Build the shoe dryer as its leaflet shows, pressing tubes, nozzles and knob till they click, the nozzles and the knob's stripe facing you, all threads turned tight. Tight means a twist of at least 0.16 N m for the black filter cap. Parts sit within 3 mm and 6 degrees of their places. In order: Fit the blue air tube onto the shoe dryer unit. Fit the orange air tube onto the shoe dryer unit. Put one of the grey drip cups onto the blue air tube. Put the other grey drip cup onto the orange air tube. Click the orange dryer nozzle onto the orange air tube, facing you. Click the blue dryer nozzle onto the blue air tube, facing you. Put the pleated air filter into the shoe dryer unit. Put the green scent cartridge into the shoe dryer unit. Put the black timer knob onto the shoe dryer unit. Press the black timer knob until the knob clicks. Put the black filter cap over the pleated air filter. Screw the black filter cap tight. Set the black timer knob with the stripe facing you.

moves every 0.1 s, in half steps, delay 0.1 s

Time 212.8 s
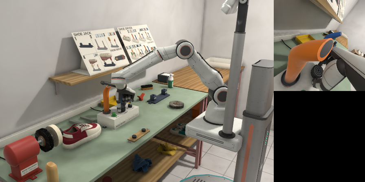C519 R475665651493600506524496597037t521526677i521603678m509564590r486561580l469559572e570558615

R500496498503402486500t500501500m500498511r500496506l501498505
R500496498505402488500m499500508r500499507l502497505
R502496496505410490500m499501505r500499506l501498504
R502496496507422492500t500503500i500497500m500500504r500501506l501499506
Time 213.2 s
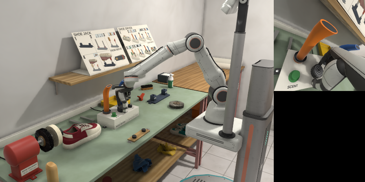C519 R475665651502600506451496587039t521524677i521608678m509561602r486557588l469556579e583549617

R502496496506442496500t500508500i500492500m500500502r500500503
R504498498504464498500t500513500i500487500
R504498500500482500500t500512500i500491500
R502498500498496502500t500501500i500495499
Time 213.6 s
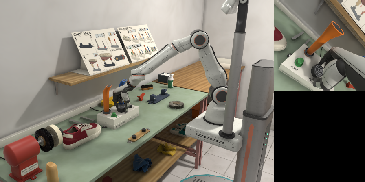C519 R475664650504599512418496557030t521532677i521604679m509562605r486557594l470555585e590546619

R504498502496522506500t501508498i502487497m500500498r500500498l500501498
R504500502491552509500t502517496i503479495m500500495r500500496l501500496
R506500502489578513500t502522495i503475494r500500496l501501496
R506498502489594519500t502522495m500500495r500500496l501501496
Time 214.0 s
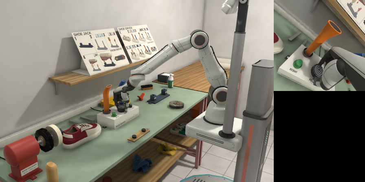C519 R475664651501600508428496570028t521532677i522602678m509562603r486557592l470556583e588546619

R508498503493598522500t502523495i503475494m500500496r500500496l501501496
R508498501496598524500m500500496r500500496
R508498499500600524500m500500496r500501496l500501497
R506498496505600522500i502476494m500500496r499501496l500501497
